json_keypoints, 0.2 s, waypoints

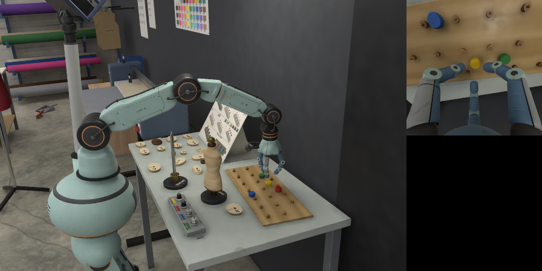R 650 -153 75, -1 0 -100, 70 71 -1, 40, tips 0 -28 147, 25 14 146, -24 14 146. Base. Camera -75 -1384 782, 32 88 -35, 93 -35 -5
{"arm": {"points": [651.2, -152.9, 194.9, 629.1, -174.8, 75.2, 671.3, -132.2, 74.6], "thumb": [0.0, -27.9, 147.0], "index": [24.6, 14.0, 146.1], "middle": [-24.3, 13.5, 146.2]}, "base": [0.0, 0.0, 0.000]}

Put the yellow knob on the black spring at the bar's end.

{"arm": {"points": [653.2, -150.7, 186.9, 631.7, -172.4, 67.0, 674.1, -129.7, 66.8], "index": [24.6, 14.1, 146.0], "middle": [-24.8, 13.9, 146.2]}, "base": [0.1, 0.0, 0.000]}
